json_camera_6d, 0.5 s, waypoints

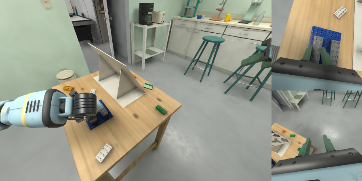R 358 -81 300, 17 3 98, 97 15 -18, 42. L -237 121 523, -33 34 88, 78 -42 46, 31. Base. Camera 479, 0 -74 -67
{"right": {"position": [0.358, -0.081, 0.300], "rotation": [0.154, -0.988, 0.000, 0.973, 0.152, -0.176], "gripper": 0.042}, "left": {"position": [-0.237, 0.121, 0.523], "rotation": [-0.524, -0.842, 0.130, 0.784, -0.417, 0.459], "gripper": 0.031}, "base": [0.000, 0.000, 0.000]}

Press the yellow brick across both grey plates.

{"right": {"position": [0.358, -0.081, 0.300], "rotation": [0.154, -0.988, 0.000, 0.973, 0.152, -0.176], "gripper": 0.042}, "left": {"position": [-0.237, 0.122, 0.523], "rotation": [-0.527, -0.838, 0.143, 0.786, -0.415, 0.459], "gripper": 0.042}, "base": [0.000, 0.000, 0.000]}
